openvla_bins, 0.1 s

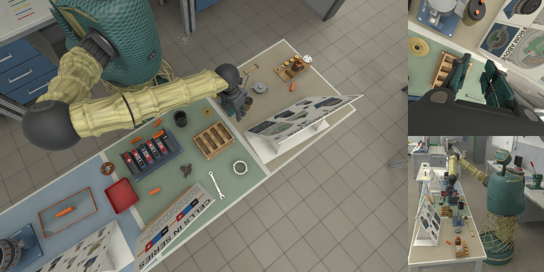R 141 -98 830, 30 40 87, 69 54 -48, 33. Base. Camera 960, 1 -30 -95

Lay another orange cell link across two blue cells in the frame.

146 125 129 128 128 125 75 128 128 128
